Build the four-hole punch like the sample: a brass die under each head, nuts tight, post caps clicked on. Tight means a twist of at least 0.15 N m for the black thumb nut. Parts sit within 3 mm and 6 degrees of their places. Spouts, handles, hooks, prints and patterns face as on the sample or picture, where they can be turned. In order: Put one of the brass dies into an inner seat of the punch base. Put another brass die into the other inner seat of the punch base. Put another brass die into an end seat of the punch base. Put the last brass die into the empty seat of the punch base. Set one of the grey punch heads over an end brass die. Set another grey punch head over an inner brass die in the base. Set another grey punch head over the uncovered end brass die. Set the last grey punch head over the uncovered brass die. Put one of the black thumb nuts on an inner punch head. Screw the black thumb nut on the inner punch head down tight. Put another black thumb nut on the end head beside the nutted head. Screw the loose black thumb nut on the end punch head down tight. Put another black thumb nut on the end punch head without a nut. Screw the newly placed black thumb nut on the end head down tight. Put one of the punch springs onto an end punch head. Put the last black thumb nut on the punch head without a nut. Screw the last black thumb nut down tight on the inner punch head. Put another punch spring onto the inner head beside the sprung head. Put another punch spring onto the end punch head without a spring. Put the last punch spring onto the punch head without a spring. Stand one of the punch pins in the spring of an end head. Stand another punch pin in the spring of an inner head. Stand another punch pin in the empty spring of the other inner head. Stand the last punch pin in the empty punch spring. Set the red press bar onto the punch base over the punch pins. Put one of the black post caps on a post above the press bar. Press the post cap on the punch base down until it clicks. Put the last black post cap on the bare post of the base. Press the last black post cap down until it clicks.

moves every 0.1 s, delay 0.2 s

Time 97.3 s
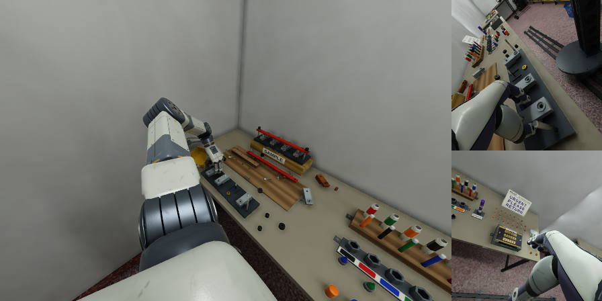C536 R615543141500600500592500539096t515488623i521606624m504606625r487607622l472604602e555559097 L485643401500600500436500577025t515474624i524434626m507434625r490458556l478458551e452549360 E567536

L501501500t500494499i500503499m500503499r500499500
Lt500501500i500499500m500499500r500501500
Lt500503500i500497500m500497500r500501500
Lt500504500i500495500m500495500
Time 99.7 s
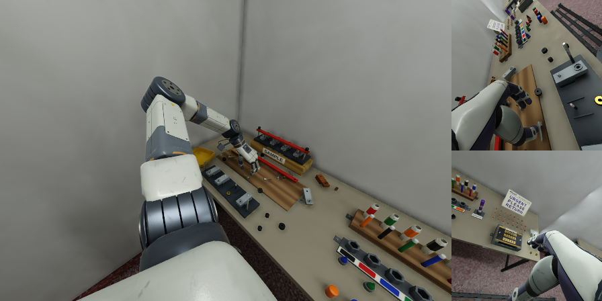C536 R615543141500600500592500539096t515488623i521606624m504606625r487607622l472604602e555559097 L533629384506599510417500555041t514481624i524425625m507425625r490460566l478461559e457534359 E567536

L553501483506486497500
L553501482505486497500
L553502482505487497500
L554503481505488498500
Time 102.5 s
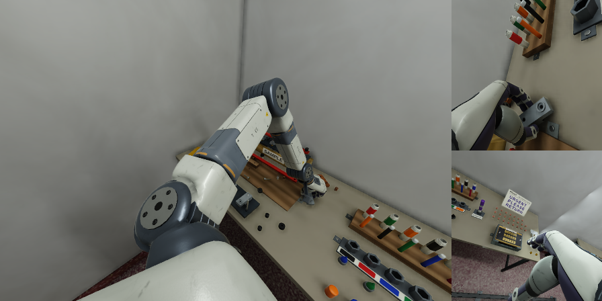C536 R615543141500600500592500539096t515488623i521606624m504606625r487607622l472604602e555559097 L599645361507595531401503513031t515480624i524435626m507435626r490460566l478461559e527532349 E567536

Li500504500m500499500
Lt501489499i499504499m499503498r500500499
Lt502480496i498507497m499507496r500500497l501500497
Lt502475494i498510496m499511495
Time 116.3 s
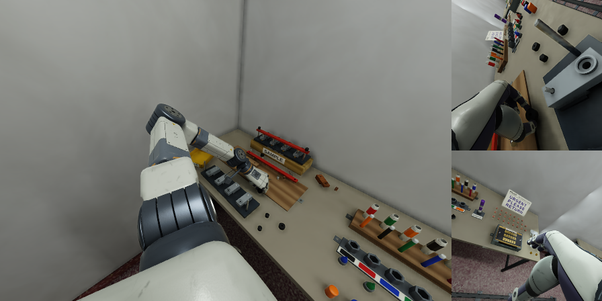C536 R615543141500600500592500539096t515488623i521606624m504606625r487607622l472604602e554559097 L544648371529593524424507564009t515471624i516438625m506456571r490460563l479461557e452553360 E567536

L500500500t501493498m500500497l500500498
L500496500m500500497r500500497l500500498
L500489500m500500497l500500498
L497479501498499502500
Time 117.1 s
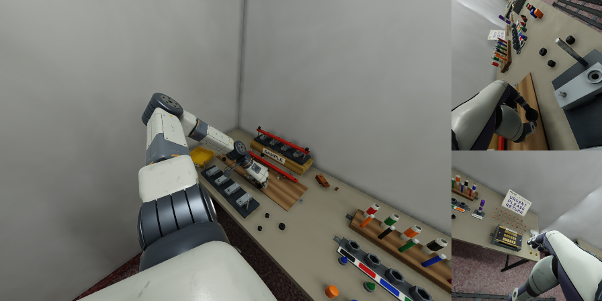C536 R615543141500600500592500539096t515488623i521606624m504606625r487607622l472604602e555559097 L540637371522595520422506562010t515472624i515438625m507456564r490459558l478459552e452541359 E567536

L464490506489494511500i501507499
L464496506490494510500i501508498r500499499
L465500505491494508500i501507498r499499499e496490495
L471502504493496506500e494496496
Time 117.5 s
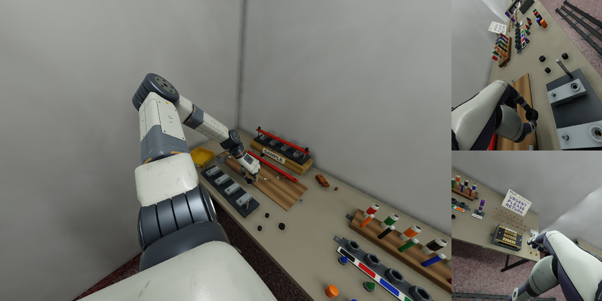C536 R615543141500600500592500539096t515488623i521606624m504606625r487607622l472604602e555559097 L525632373506600507416502554010t515471624i515437626m507455563r490458557l478458552e452530355 E567536

L480504502496498504500e497499498
L490504501
hold
hold
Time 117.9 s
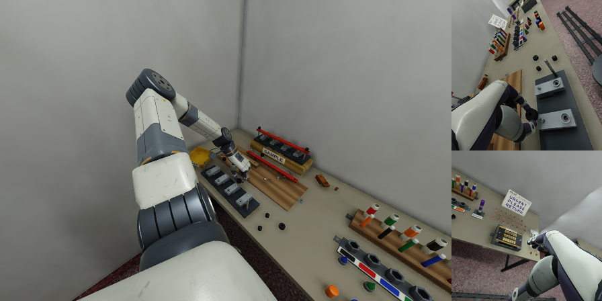C536 R615543141500600500592500539096t515488623i521606624m504606625r487607622l472604602e555558097 L516633373500600500414500550010t515471624i515438625m507455563r489458556l478458551e450528354 E567536

L500500500
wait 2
L498502500
L496503500
L496504500
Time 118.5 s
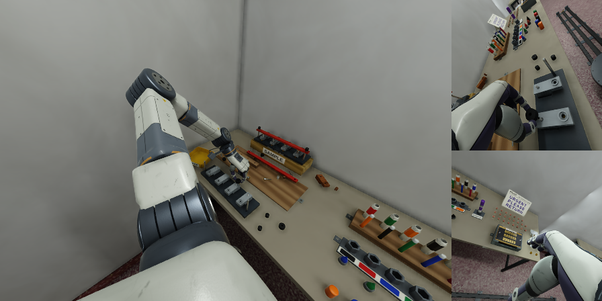C536 R615543141500600500592500539096t515488623i521606624m504606625r487607622l472604602e555558097 L516633374500600500414500551010t515471624i515438625m507455563r489458556l478458551e450529354 E567536

L496504500
L497505499
L498505500
L499506500
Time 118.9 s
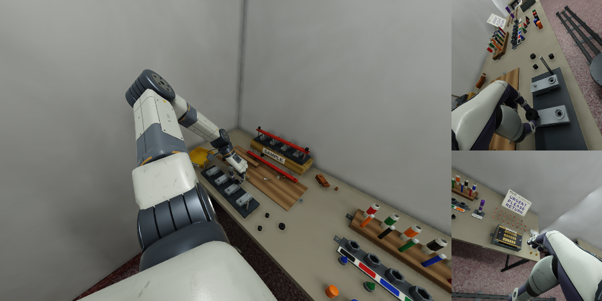C536 R615543141500600500592500539096t515488623i521606624m504606625r487607622l472604602e555558097 L514635373500600500414500550010t515471624i515438625m507455563r489458556l478458551e450529354 E567536

L500506500
L500506500
L500506500
hold
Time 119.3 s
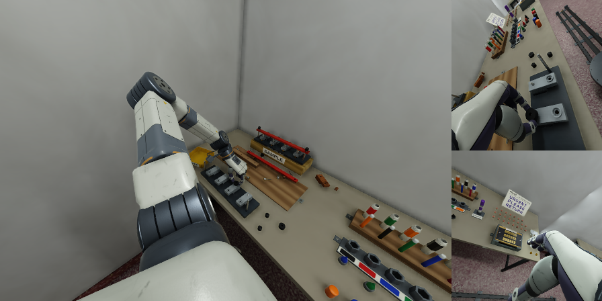C536 R615543141500600500592500539096t515488623i521606624m504606625r487607622l472604602e555558097 L514638374500600500414500550010t515471624i515438625m507455563r489458556l478458551e450531355 E567536

hold
Lt500492498i501508498
Lt500490498i501510497
Lt501488497i502512496
Lt500494499i501506499
Lt500501500i500499500
Lt500503500i500498500
Lt500504500i500496500
hold
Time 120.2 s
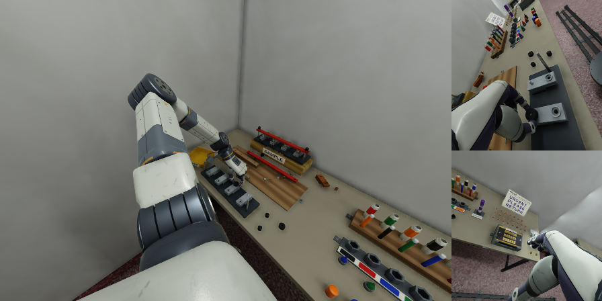C536 R615543141500600500592500539096t515488623i521606624m504606625r487607622l472604602e555558097 L514638374500600500414500550012t515473624i515436625m507455563r489458556l478458551e450532355 E567536

Lt500501500i500497500
Li500497500m500501505r500501504l500501501
Lt500501500m500502507l501503503
L500499504m500501507r501503504l500501503
L499499512m500500503r500501505l501501505
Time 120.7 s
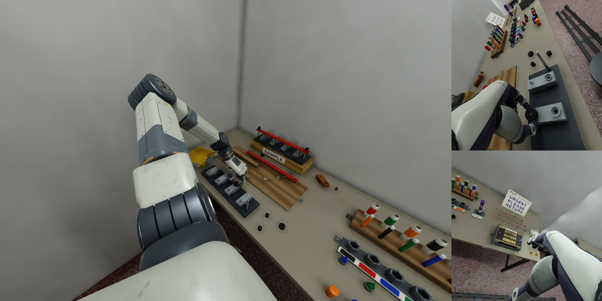C536 R615543141500600500592500539096t515488623i521606624m504606625r487607622l472604602e555558097 L514638373500600500414500551016t515475624i515432625m507456566r490458558l478459552e450532355 E567536

L492499508499500500500m500500502l501500504
L482500491m500500502r500499503l501501504
L487500480r500500502l500500502
L502500478m499500502r500500502
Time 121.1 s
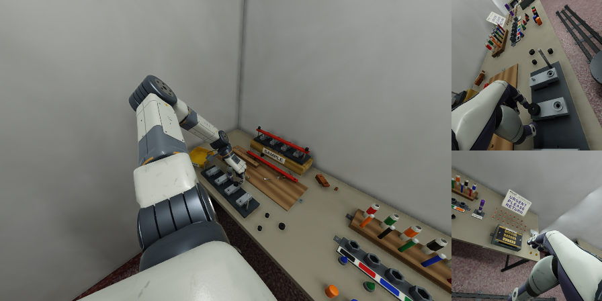C536 R615543141500600500592500539096t515488623i521606624m504606625r487607622l472604602e554558096 L512638376500600500414501550019t515476624i515428626m507457571r490460564l479461558e449531355 E567536

L518499492i501507499l500500501
L526500510i500502500
L517501521i499500500m500499501
L498501522t497496500i500499500
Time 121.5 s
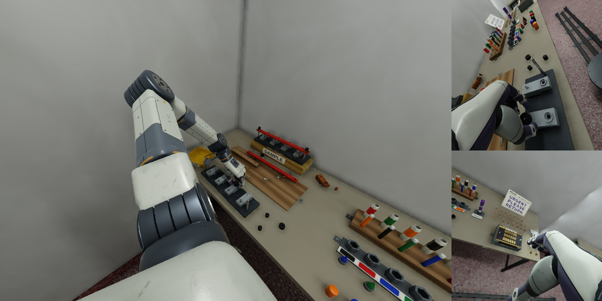C536 R615543141500600500592500539096t515488623i521606624m504606625r487607622l472604602e555559097 L514638371500600500414500551018t516477624i515431625m506457573r490460566l478461559e451531356 E567536

L481501508t498495500
L473499489t499499500
L483499478
L502500479i500505500
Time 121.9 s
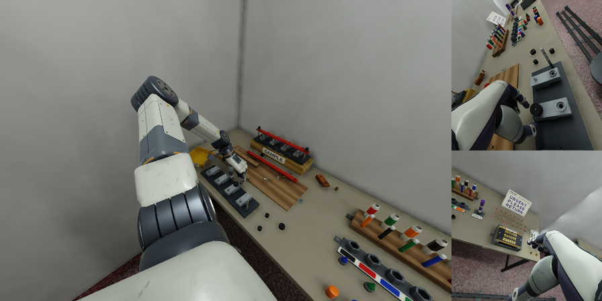C536 R615543141500600500592500539096t515488623i521606624m504606625r487607622l472604602e554558096 L512638376500600499414501550018t515476624i515429625m506456574r490460566l478461560e449531354 E567536

L519500493i500506499
L527501511i500502500
L517501521
L498500521
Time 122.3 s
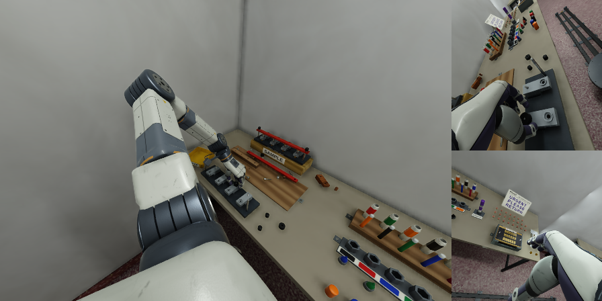C536 R615543141500600500592500539096t515488623i521606624m504606625r487607622l472604602e555559097 L514638371500600500414500551019t516478624i515430625m506456574r490460566l478461560e451531356 E567536

L481500508t498495500
L473499489t500498500
L484499478
L502500478t501500500
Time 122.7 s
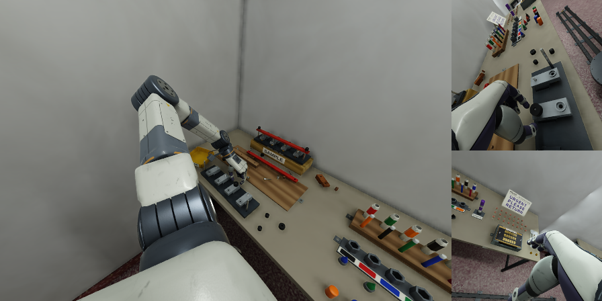C536 R615543141500600500592500539096t515488623i521606624m504606625r487607622l472604602e554558096 L512638376500600499414501550019t514476624i515429626m506456574r490460566l478461560e450530355 E567536

L519500493i501506499
L527501511t500501500i500502500
L517501522i499500500
L498500522
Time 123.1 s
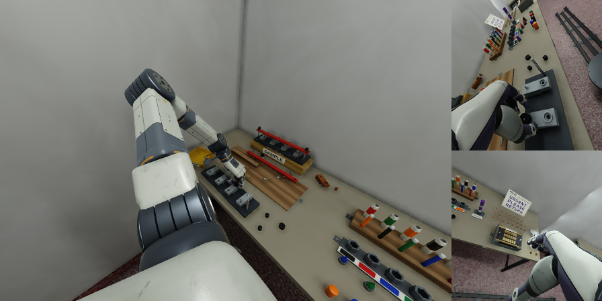C536 R615543141500600500592500539096t515488623i521606624m504606625r487607622l472604602e555559097 L514638371500600500414500551019t517477625i515431625m506456574r490460566l478461560e452531356 E567536

L481501508t497495499
L473500489t499498500
L483499478t500499500
L502500478i502505499
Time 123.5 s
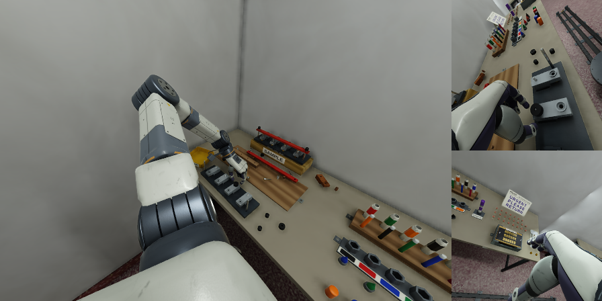C536 R615543141500600500592500539096t515488623i521606624m504606625r487607622l472604602e554558096 L512638376500600499414501550019t515476624i514429626m506456574r490460566l478461560e450530355 E567536

L519500492i502507499
L527501511i500502500
L516501522
L498500521
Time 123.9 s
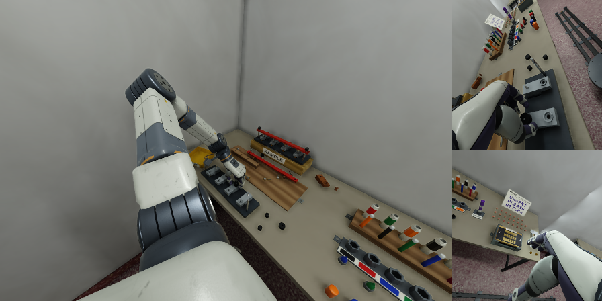C536 R615543141500600500592500539096t515488623i521606624m504606625r487607622l472604602e555559097 L514638371500600500414500551019t516478625i516431625m506456574r490460566l478461560e452530356 E567536

L481500508t497495499
L473499490t500499500
L483499479
L502500478
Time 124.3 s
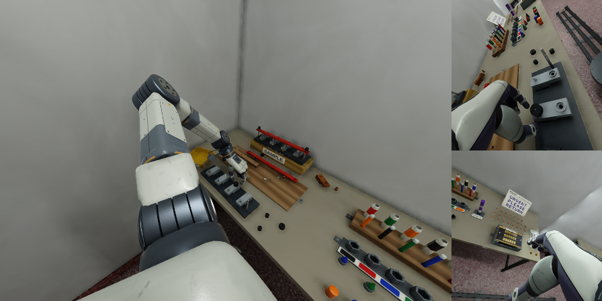C536 R615543141500600500592500539096t515488623i521606624m504606625r487607622l472604602e554558096 L512638376500600499414501550018t514476624i514429626m506456574r490460566l478461560e450530355 E567536

L519500492i501507499
L527501511i501502500
L517501521
L498500521
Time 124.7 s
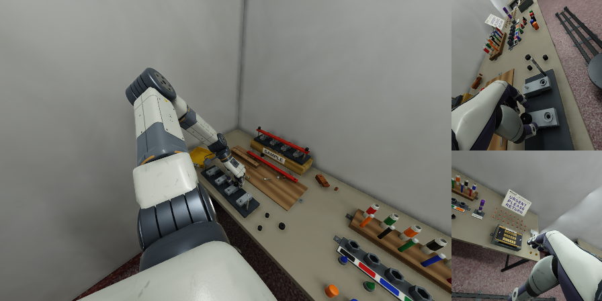C536 R615543141500600500592500539096t515488623i521606624m504606625r487607622l472604602e555558097 L514638371500600500414500551019t516477625i515431625m506456574r490460566l478461560e452530356 E567536

L481500508t497495499
L474499490i499500500
L483499479
L502501478i501505499
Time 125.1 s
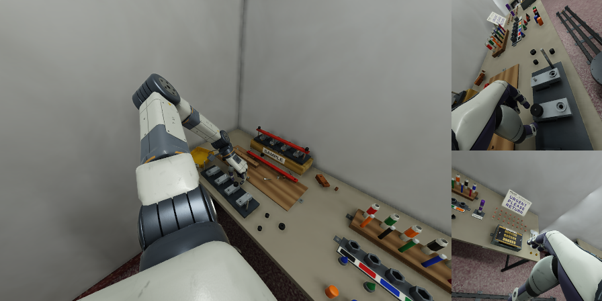C536 R615543141500600500592500539096t515488623i521606624m504606625r487607622l472604602e554558096 L512638376500600499414501550018t515476624i515429626m506456574r490460566l478461560e451530355 E567536

L519500492t500501500i501507498
L527501510i500502499
L516501521
L498500521t497495500
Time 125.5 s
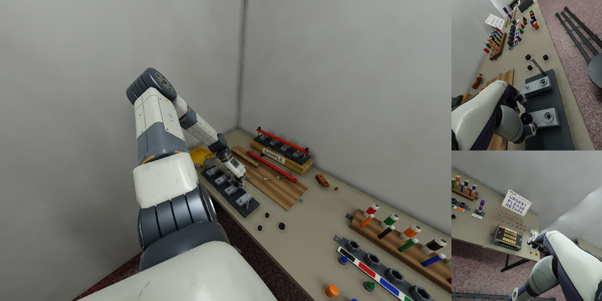C536 R615543141500600500592500539096t515488623i521606624m504606625r487607622l472604602e555558097 L515638371500600500414500551019t516477624i515431625m506456574r490460566l478461560e453530356 E567536

L481500508
L473499490
L483499479
L502500478i501505500
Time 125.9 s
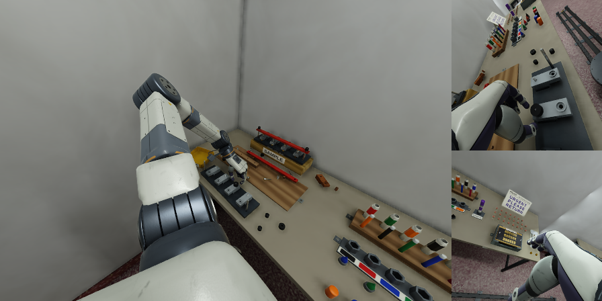C536 R615543141500600500592500539096t515488623i521606624m504606625r487607622l472604602e554558096 L512638376500600499414500550018t515476625i515430625m506456574r490460566l478461560e451529355 E567536

L519501492i501507500
L527501511t500501500i500502500
L517501521
L498500521t496495499i500499500
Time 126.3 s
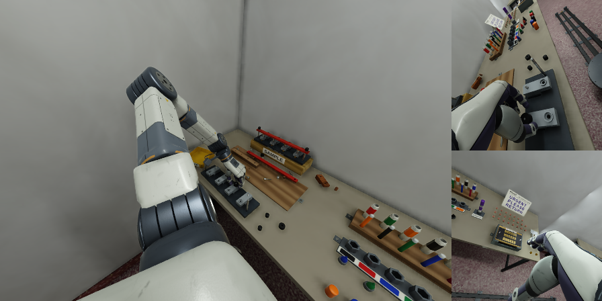C536 R615543141500600500592500539096t515488623i521606624m504606625r487607622l472604602e555559097 L514638371500600500414500551019t517477625i515431626m506456574r490460566l478461560e453530356 E567536

L481501508500500500500t497495499
L473499490t499498499
L484499483
L503501490t501501500i501506499
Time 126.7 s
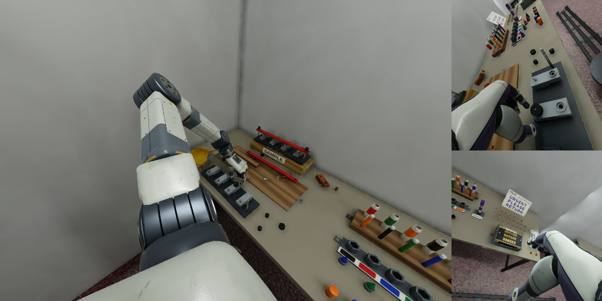C536 R615543141500600500592500539096t515488623i521606624m504606625r487607622l472604602e554558096 L512638376500600500414500550018t514476624i515429626m506456574r490460566l478461560e451529355 E567536

L514501500i501508499
L511501503
Li500501500
Li500499500
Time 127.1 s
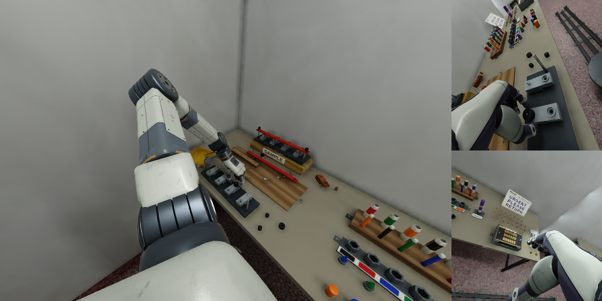C536 R615543141500600500592500539096t515488623i521606624m504606625r487607622l472604602e555558097 L513638373500600500414500550018t515476624i515431625m506456574r490460566l478461560e452529356 E567536

hold
hold
hold
L500500509
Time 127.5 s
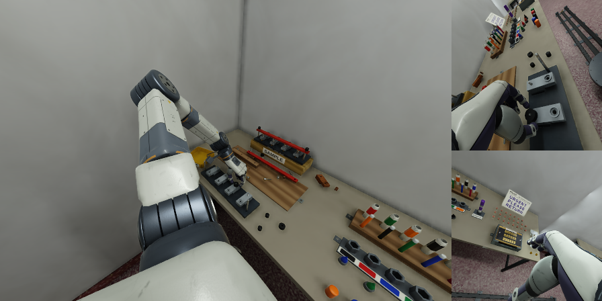C536 R615543141500600500592500539096t515488623i521606624m504606625r487607622l472604602e555558097 L513638373500600500414500550018t515476624i515430625m506456574r490460566l478461560e453529356 E567536

L498500514
L489500502
L483500485
L494499478
